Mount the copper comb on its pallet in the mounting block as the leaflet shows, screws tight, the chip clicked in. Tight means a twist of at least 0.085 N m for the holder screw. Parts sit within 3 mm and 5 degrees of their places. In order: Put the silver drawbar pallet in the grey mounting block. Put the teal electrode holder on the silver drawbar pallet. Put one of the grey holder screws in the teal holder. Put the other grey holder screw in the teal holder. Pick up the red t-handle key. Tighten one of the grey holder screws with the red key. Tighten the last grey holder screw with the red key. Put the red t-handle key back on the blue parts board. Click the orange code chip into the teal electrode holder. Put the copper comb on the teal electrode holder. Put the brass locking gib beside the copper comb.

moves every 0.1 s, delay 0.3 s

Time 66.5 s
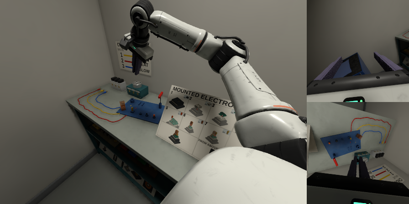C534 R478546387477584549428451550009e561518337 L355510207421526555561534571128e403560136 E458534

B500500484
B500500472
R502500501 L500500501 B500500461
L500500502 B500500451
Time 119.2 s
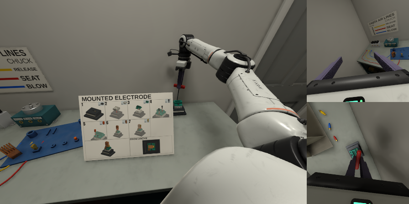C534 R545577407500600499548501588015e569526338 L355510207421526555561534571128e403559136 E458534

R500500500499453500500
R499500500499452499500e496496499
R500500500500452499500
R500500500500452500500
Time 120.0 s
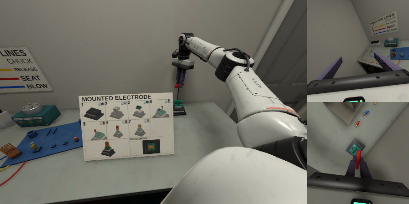C534 R545576407500600500429500570015e569526338 L355510207421526555561534571128e403560136 E458534

R500500499500456500500
R500501500500473500500
R500503500500491500500
R500504500
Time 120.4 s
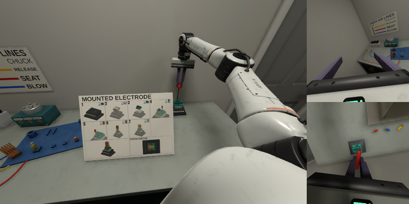C534 R545576407500600500400500504015e570526338 L355510207421526555561534571128e403560136 E458534

R500504500
R500503500500500500500
hold
hold
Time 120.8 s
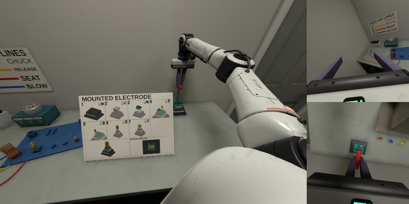C534 R545577407500600500401500489015e570527338 L355510207421526555561534571128e403560136 E458534

R500500501500521500500
R500500501500541500500
R500500500500547500500
R500500500501548500500
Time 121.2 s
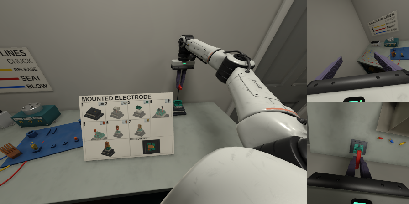C534 R545578407500600500400500493015e570527338 L355510207421526555561534571128e403560136 E458534

R500500500500548500500
R500500501500548500500e498498500
R500500500500548500500
R500500500501548500500
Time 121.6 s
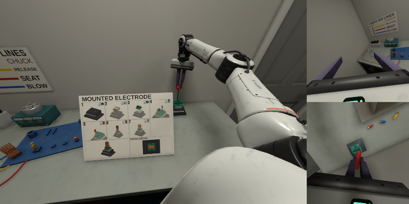C534 R545578407500600500421500562015e570528338 L355510207421526555561534571128e403560136 E458534

R500500500501548500500
R500500501500548501500
R500500501500546501500
R499499500501540500500
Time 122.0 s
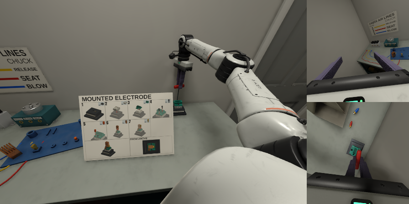C534 R545578407500600500484500599015e570527338 L355510207421526555561534571128e403560136 E458534

R499496500501524500500
R500493501500505501500
R500494501500483500500e496494500
R500498500500465499500e499496498
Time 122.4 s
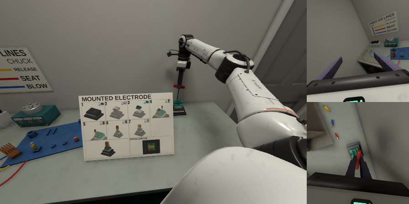C534 R545578407500600500546500589015e570527338 L355510207421526555561534571128e403560136 E458534

R500500500500456500500
R500500500500453500500
R501500499500453500500
R500500499500453500500
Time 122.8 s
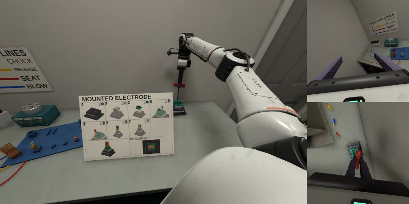C534 R545576407500600500514500599015e569526338 L355510207421526555561534571128e403559136 E458534

R500500500500452500500
R500500500500452499500
R500500500500452499500
R500500500500452500500
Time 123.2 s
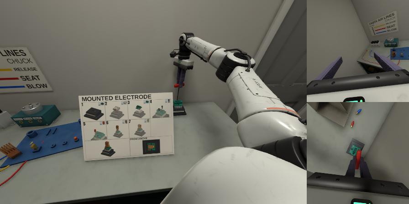C534 R545576407500600500452500588015e570526338 L355510207421526555561534571128e403559136 E458534

R500500500499452500500
R500500500500455499500
R500501500500472499500
R500503500500491500500
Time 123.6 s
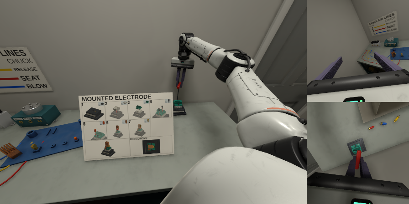C534 R545576407500600500403500523015e569526338 L355510207421526555561534571128e403559136 E458534

R500504499
R500504500500504500500
R500503500500521500500
R500501500500539500500e501497499
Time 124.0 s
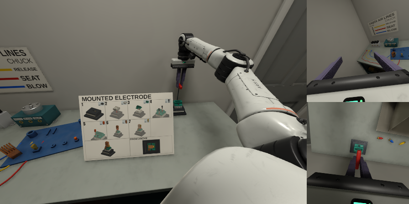C534 R545577407501600500401501488015e570527338 L355510207421526555561534571128e403559136 E458534

R500500500501546500500
R500500501500547500500
R500500501500548500500
R500500500501548500500
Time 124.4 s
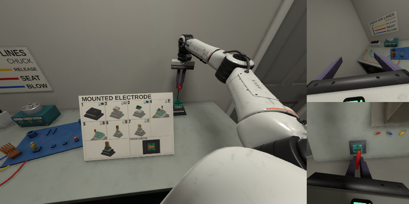C534 R545578407500600500404500529015e571527338 L355510207421526555561534571128e403560136 E458534

R500500500501548501500
R500500501500548501500
R500500501500548500500
R499500500501548500500
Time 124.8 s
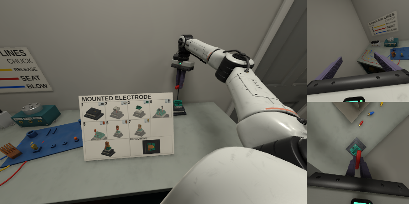C534 R545578407501600500449500586015e571527338 L355510207421526555561534571128e403560136 E458534

R500500500501546500500
R500500501500541501500
R500496501500524501500
R499493500501505500500
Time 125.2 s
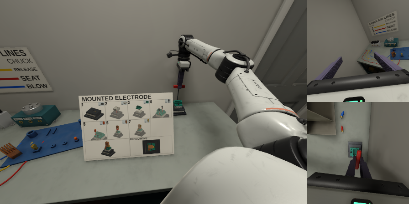C534 R545578407500600500520500598015e570527338 L355510207421526555561534571128e403560136 E458534

R499494500501483500500
R501498500500465500500
R501500500500456500500e499496501
R500500500500453499500
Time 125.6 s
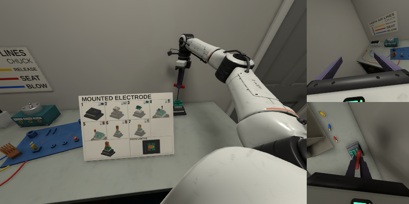C534 R545576407500600500544500590015e570527338 L355510207421526555561534571128e403560136 E458534

R500500500500452499500
R500500500500452500500
R500500500499452500500
R500500499500452500500
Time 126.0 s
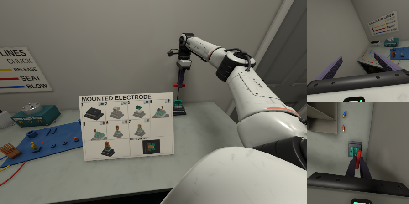C534 R545576407500600500477500597015e570526338 L355510207421526555561534571128e403560136 E458534

R499500499500452500500
R500500500500452500500
R500500500500452499500
R500500500500456499500
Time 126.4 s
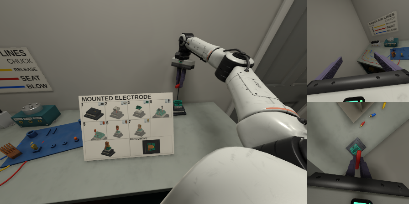C534 R545576407500600500417500556015e570526338 L355510207421526555561534571128e403560136 E458534

R500501500500473500500
R500503500500491500500
R501504500
R500504500
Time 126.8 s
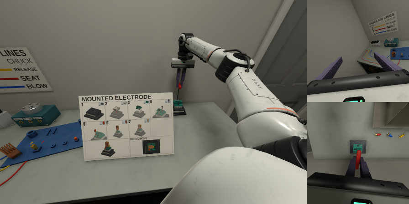C534 R545576407500600500400500492015e570527338 L355510207421526555561534571128e403560136 E458534

R500503500
hold
hold
R500500501500520500500
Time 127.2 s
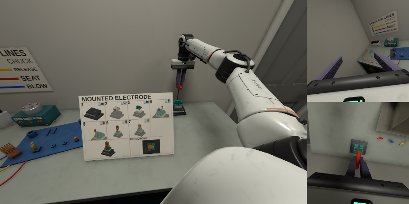C534 R545578407501600500401501489015e570527338 L355510207421526555561534571128e403560136 E458534

R500500501500541500500
R500500500501548500500
R500500500501548500500e502498500
R500500501500548501500
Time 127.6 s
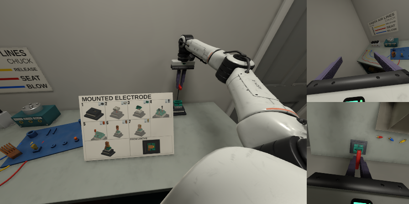C534 R545578407500600499401500511015e570527338 L355510207421526555561534571128e403560136 E458534

R500500501500548500500
R500500500501548500500
R500500500501548500500
R500500501500548501500
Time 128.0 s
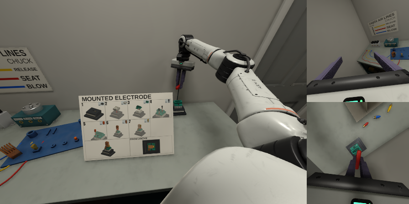C534 R545578407500600499434500575015e569527338 L355510207421526555561534571128e403559136 E458534

R500500501500547500500
R499500500501545500500
R500500500501541500500e503496499
R500496501500525501500
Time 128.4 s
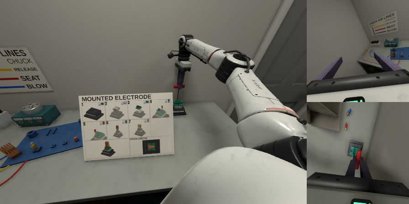C534 R545578407500600499503501600015e570527338 L355510207421526555561534571128e403559136 E458534

R500493501500505500500
R499494500501482500500
R500498499501465500500
R501500500500457500500
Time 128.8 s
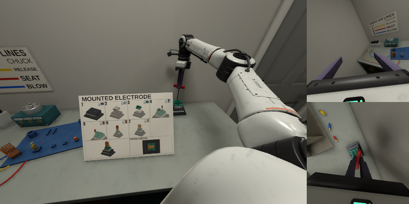C534 R545577407500600499548501588015e569526338 L355510207421526555561534571128e403559136 E458534

R500500500499453500500
R499500500499452499500
R500500500500452499500
R500500500500452500500
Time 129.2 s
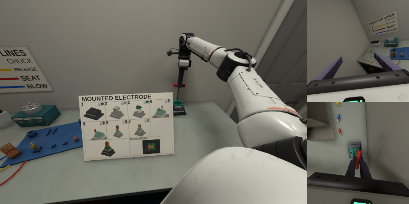C534 R545576407500600500496500600015e570526338 L355510207421526555561534571128e403559136 E458534

R500500500500452500500
R500500500500452500500
R500500500500452500500
R501500499500452500500
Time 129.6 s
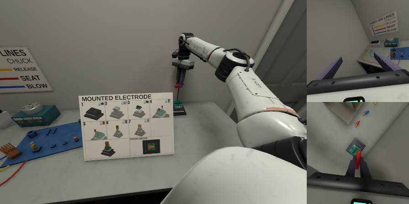C534 R545576407500600500429500570015e569526338 L355510207421526555561534571128e403559136 E458534

R501500499500456500500
R500501500500473500500
R500503500500491499500
R499504500
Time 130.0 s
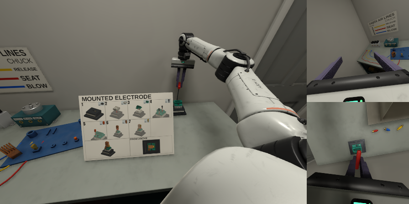C534 R545576407500600500400500504015e570527338 L355510207421526555561534571128e403559136 E458534

R500504500500503500500
R500503500500521501500
R500501501500539501500
R500500501500546500500e499497499
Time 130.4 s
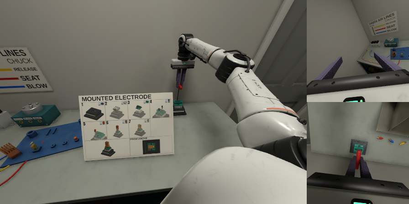C534 R545578407501600500401501489015e570527338 L355510207421526555561534571128e403559136 E458534

R499500500500548500500
R500500500501548500500
R500500500501548500500
R500500501500548501500
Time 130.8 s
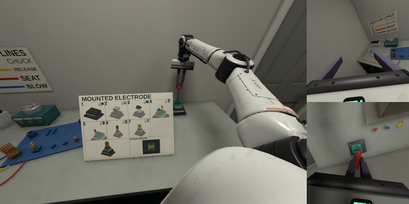C534 R545578407500600500411500546015e570527338 L355510207421526555561534571128e403559136 E458534

R500500501500548501500
R500500500500548500500
R500500500501548500500
R500500500501546500500
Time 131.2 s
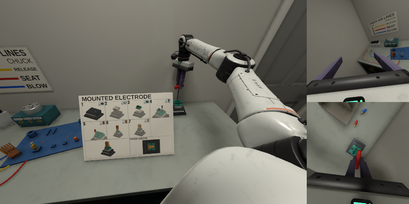C534 R545578407500600499466500594015e570527338 L355510207421526555561534571128e403559136 E458534

R500499501500540501500
R500496501500524501500
R499493500501505500500
R499493500501483500500
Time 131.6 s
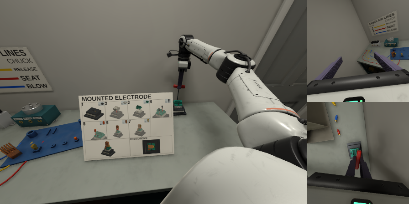C534 R545578407500600500529500596015e571527338 L355510207421526555561534571128e403559136 E458534

R500498500500465499500
R500501500500456499500e498496501
R500501500500453500500
R500499500500453500500
